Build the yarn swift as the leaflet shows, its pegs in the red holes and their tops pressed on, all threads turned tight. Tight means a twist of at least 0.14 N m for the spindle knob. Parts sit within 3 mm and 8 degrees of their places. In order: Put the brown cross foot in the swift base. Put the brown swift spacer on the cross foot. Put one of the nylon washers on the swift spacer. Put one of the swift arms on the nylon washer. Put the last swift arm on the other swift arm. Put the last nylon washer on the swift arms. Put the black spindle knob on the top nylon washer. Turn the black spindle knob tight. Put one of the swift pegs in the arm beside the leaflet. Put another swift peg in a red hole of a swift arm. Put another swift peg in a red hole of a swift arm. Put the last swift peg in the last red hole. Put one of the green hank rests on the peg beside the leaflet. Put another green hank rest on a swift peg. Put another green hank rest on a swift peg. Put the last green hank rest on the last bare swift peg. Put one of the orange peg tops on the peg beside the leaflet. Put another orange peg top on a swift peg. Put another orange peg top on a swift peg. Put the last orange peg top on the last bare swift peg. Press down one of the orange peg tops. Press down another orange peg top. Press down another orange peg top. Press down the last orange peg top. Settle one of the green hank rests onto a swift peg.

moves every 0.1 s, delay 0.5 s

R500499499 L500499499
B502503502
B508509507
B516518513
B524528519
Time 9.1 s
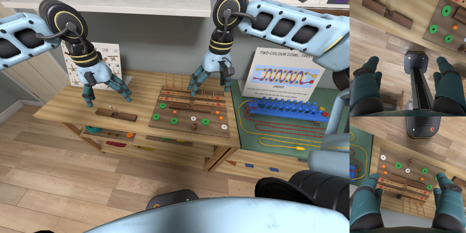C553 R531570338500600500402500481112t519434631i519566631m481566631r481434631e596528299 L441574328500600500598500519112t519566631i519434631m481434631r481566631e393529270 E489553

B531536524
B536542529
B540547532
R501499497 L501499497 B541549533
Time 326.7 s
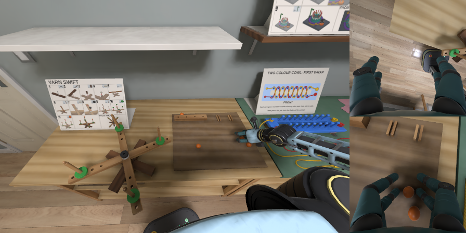C546 R594638345486582556597500525035t519474631i519526631m481526631r481474631e622553252 L346576277500600500594500533112t519566631i519434631m481434631r481566631e374545210 E481546

Rm500491498
Rm500491498
hold
hold
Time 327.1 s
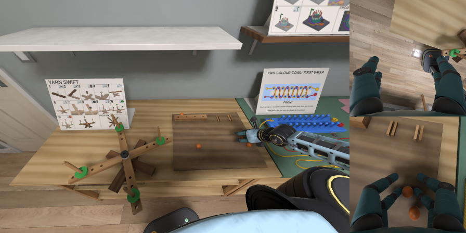C546 R594638345485582556597500525035t519474631i519526631m481518632r481480633e622553252 L346576277500600500594500533112t519566631i519434631m481434631r481566631e374545210 E481546

R501494500
R501487500
R500475500501499500500
R498466499500498500500r499509497
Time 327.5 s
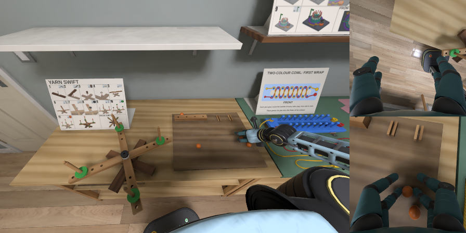C546 R594638345485582556597500525035t519474631i519526631m481517632r481481634e622553252 L346576277500600500594500533112t519566631i519434631m481434631r481566631e374545210 E481546

R493453499500495500500r499509497e498493482
R487444499500493500500m501491497r499509497e498495483 Le500500500
R477441499500491500500r499509498e498498487
R467442500500490501500m501491498r499509498
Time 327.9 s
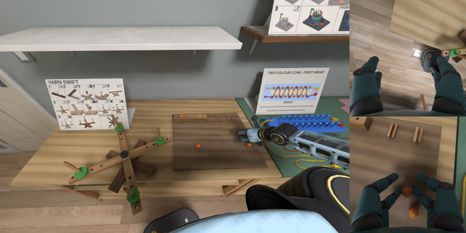C546 R594633345485582556597500525035t519474631i519526631m481518633r481481634e622552250 L346576277500600500594500533112t519566631i519434631m481434631r481566631e373545210 E481546

R457448500500489501500
R449455500500489501500
R443463500500489500500
R438470500501490500500
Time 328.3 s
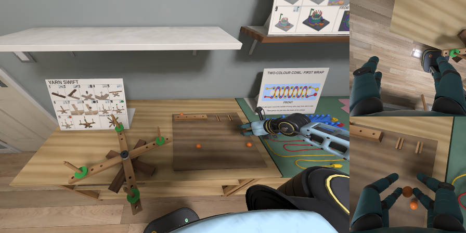C546 R590617345482582555595500531035t519474631i519526631m481517632r481481634e621550245 L346576277500600500594500533112t519566631i519434631m481434631r481566631e374546210 E481546

R435477500501490500500e501503539
R434483500500489501500e498504546
R433486500500489501500e494503552
R433488500500489501500e490503557
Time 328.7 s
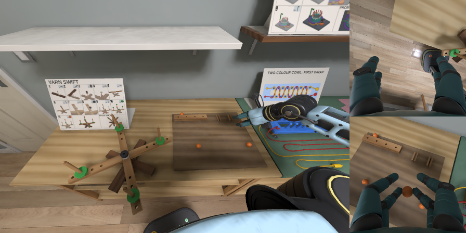C546 R574601345475582552590500543035t519474631i519526631m481517633r481481634e622550248 L346576277500600500594500533112t519566631i519434631m481434631r481566631e374545210 E481546

R432490499500490501500
R432490499500490501500
R432490499501490500500
R432490499501489500500
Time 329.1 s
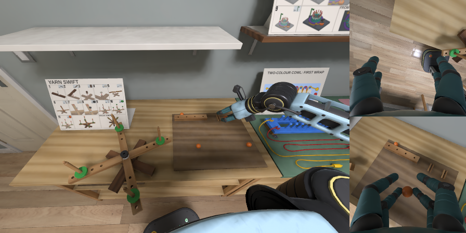C546 R549594346469582548584500554035t519474631i519526631m481517633r481481634e622551263 L346576277500600500594500533112t519566631i519434631m481434631r481566631e374546210 E481546

R432490500501489501500
R432489499500489501500e457497555 Le500499501
R432489499500490501500e452496551
R432490500500490501500e448493546
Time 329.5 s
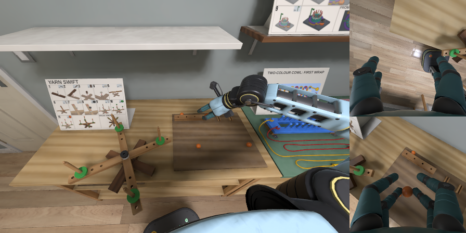C546 R529591346464582545578500563035t519474631i519526631m481517633r481481634e615551283 L346576277500600500594500533112t519566631i519434631m481434631r481566631e374545210 E481546

R432490500501490501500
R433490500501490501500
R433490500501490501500
R433490500501490501500
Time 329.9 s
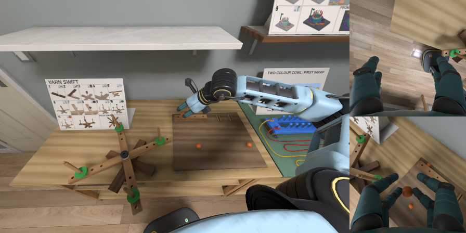C546 R506588346459582540570500572035t519474631i519526631m481517633r481481634e602551303 L346576277500600500594500533112t519566631i519434631m481434631r481566631e374546210 E481546

R433490500501489501500
R433491500501490501500
R433492500501490501500
R433494501501490501500
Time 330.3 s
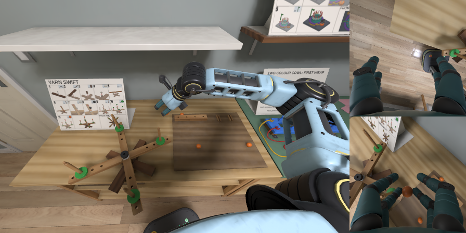C546 R482585346455582535561500579035t519474631i519526631m481517633r481481634e583549316 L346576277500600500594500533112t519566631i519434631m481434631r481566631e374546209 E481546

R434497501501490501500
R436500501501491501500
R445506501501493501500
R458512501501495501500
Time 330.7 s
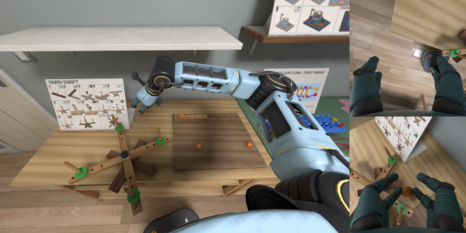C546 R456582346451582528550500587035t519474631i519526631m481517633r481481634e562548322 L346576277500600500594500533112t519566631i519434631m481434631r481566631e374546209 E481546

R475516501
R489517501
R498512501
R501506501
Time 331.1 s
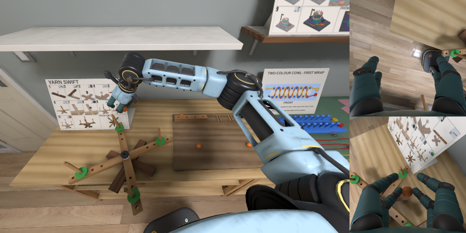C546 R437582346449583523541500591035t519474631i519526631m481517633r481481634e541548321 L347576277500600500594500533112t519566631i519434631m481434631r481566631e374546209 E481546

hold
R502500500500500501500
hold
hold
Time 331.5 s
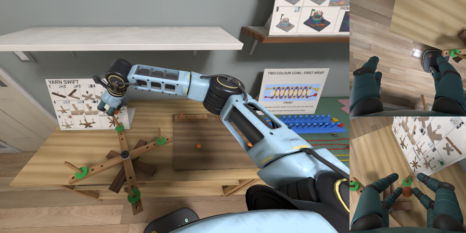C546 R430588346448582523539500592035t519474631i519526631m481517633r481481634e534550319 L347576277500600500594500533112t519566631i519434631m481434631r481566631e374546209 E481546

hold
hold
hold
R502499499
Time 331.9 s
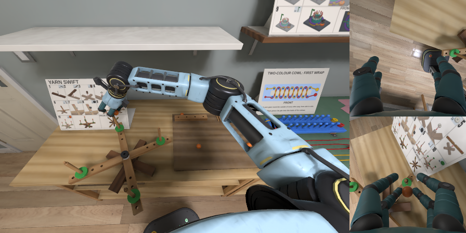C546 R430588347447582523539500592035t519474631i519526631m481517633r481481634e535551319 L347576277500600500594500533112t519566631i519434631m481434631r481566631e374546209 E481546

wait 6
R494500501
R487500503
R483500504
R483500503
R489503502
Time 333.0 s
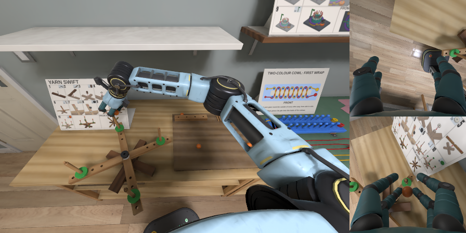C546 R430588347447582523539500592035t519474631i519526631m481517633r481481634e535551320 L347576277500600500594500533112t519566631i519434631m481434631r481566631e374546209 E481546

R495506501
R500510500
R502511500
R502508499
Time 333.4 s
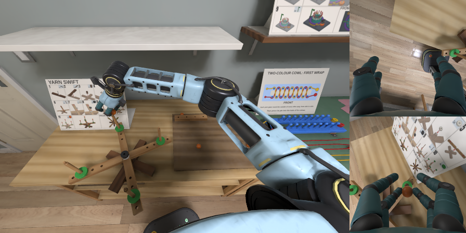C546 R425588348447582522539500592035t519474631i519526631m481517633r481481634e529551317 L347576277500600500594500533112t519566631i519434631m481434631r481566631e374546209 E481546

hold
R501501499
hold
hold
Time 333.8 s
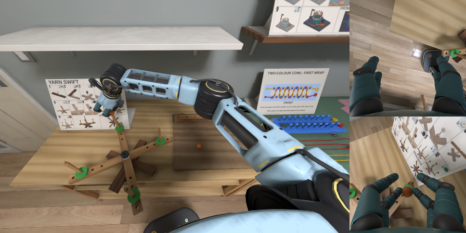C546 R424591348447582523539500592035t519474631i519526631m481517633r481481634e527552317 L347576277500600500594500533112t519566631i519434631m481434631r481566631e374546209 E481546

hold
Rm500496499r500505499
Rm500499500r500499500
Rt500498500i500502500m500502500r500498500
Rt500495500i500505500m500504499r500496499
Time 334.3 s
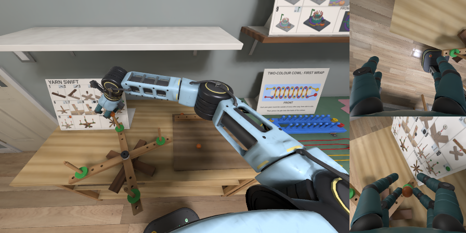C546 R423593348447582523539500592035t519474631i519526631m481517633r481481634e527553317 L347576277500600500594500533112t519566631i519434631m481434631r481566631e374546209 E481546

Rt500497500i500503500m500505499r500496499
Rt500501500i500499500m500506499r500495499
Rt500503500m500508499r500493498
Rm500505499r500496498
R502494499m500502499r500499498
R502486499i500499500r500501499
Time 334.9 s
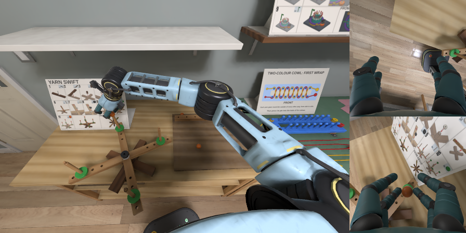C546 R423593348447582523539500592042t519471631i519529631m481521633r481477634e527553317 L347576277500600500594500533112t519566631i519434631m481434631r481566631e374546209 E481546

R503477497
R506471494r500501500
R513470484500501501500
R523472472501502502500
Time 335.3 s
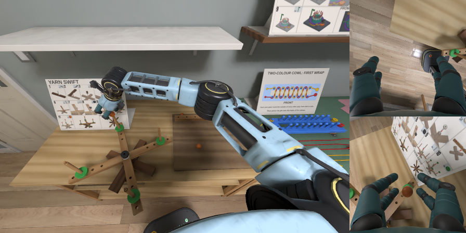C546 R424592348447582523539500592037t519473631i519527631m481527631r481472631e527552317 L347576277500600500594500533112t519566631i519434631m481434631r481566631e374546209 E481546

R533477460501502502500
R540482452501503503500
R544488448501503503500
R545493446501503503500
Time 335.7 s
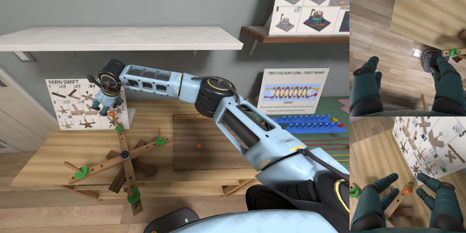C546 R425584347447581523540500592037t519473631i519526631m481526631r481473631e529549317 L347576277500600500594500533112t519566631i519434631m481434631r481566631e375546209 E481546

R546496445501503502500
R546498446501503502500e534493501
R549500449500503502500e533493499
R551503455500503502500
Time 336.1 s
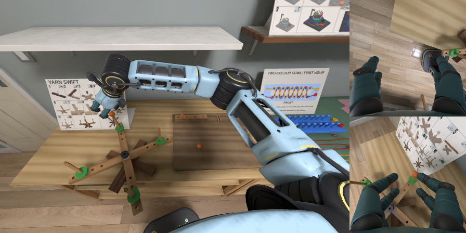C546 R436577332444579527543500590036t519474631i519526631m481526631r481474631e543545321 L347576277500600500594500533112t519566631i519434631m481434631r481566631e374546209 E481546

R549504464500503502500
R542505475501503502500
R533504490
R524502506501502501500
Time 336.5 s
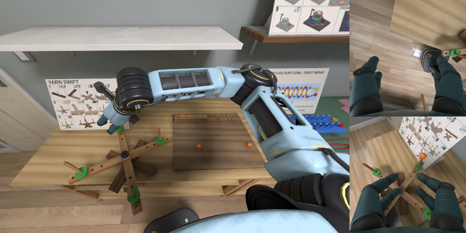C546 R451576315443576530546499589036t519474631i519526631m481526631r481474631e555543322 L347576277500600500594500533112t519566631i519434631m481434631r481566631e374546210 E481546

R521503523501503502500
R525506538501503503500
R533511546501503503500
R540514549502503502500
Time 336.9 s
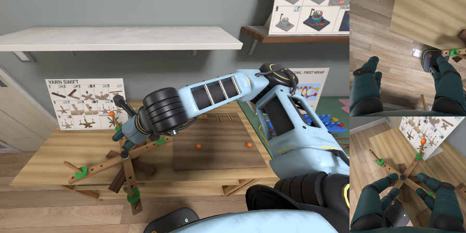C546 R465577306441574533549500587036t519473631i519526631m481526631r481474631e566543321 L346576277500600500594500533112t519566631i519434631m481434631r481566631e374546210 E481546

R546517547502503502500
R550519544502503502500
R553522539501503502500
R556524534501503502500
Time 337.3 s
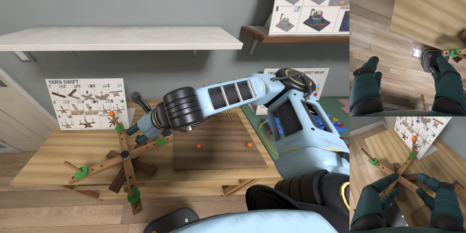C546 R473579316440572536551500586036t519474631i519526631m481526631r481474631e580547317 L346576277500600500594500533112t519566631i519434631m481434631r481566631e374546210 E481546

R558527528502503502500
R559530522
R559533514502502502500
R558537508502503502500
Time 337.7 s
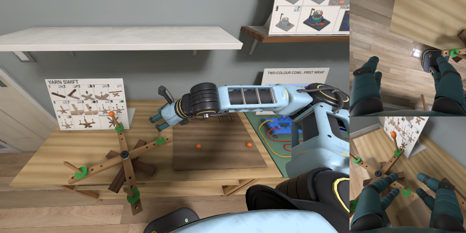C546 R489585332439569539554500584036t519474631i519526631m481526631r481474631e599552306 L346576277500600500594500533112t519566631i519434631m481434631r481566631e374546210 E481546

R555541500502503502500
R551545493502504502500
R543549486502504502500e512496463 Le499500501
R533553479502504503500
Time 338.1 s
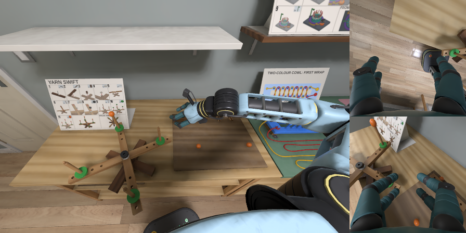C546 R508595340439567541556500583036t519474631i519526631m481526631r481474631e613554289 L346576277500600500594500533112t519566631i519434631m481434631r481566631e374546210 E481546

R522551476
R511545478501502502500
R505535485
R501525492500500500500
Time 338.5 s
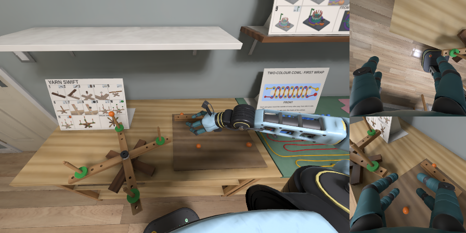C546 R525610339439564546559500580036t519474631i519526631m481526631r481474631e619552273 L346576277500600500594500533112t519566631i519434631m481434631r481566631e374546210 E481546

R500516495
hold
hold
hold
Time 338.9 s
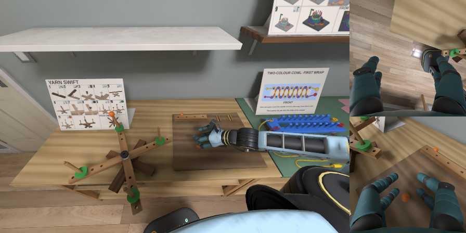C546 R531625333438562549562500579036t519474631i519526631m481526631r481474631e620554269 L346576277500600500594500533112t519566631i519434631m481434631r481566631e374546210 E481546

hold
hold
hold
R500500500
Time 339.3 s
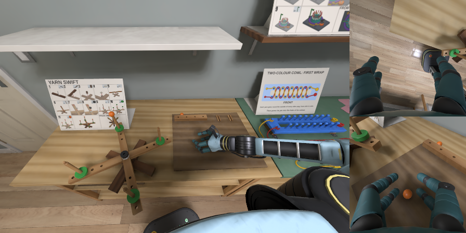C546 R531630332438562548561500579036t519474631i519526631m481526631r481474631e620555270 L346576277500600500594500533112t519566631i519434631m481434631r481566631e374546210 E481546

hold
R500500501
R500500500
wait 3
R501508499
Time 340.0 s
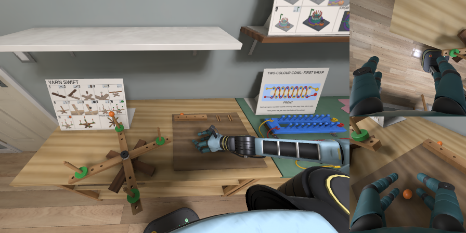C546 R530630332438562548561500579036t519474631i519526631m481526631r481474631e620556271 L346576277500600500594500533112t519566631i519434631m481434631r481566631e374546210 E481546

R501514498
R501513499
hold
hold
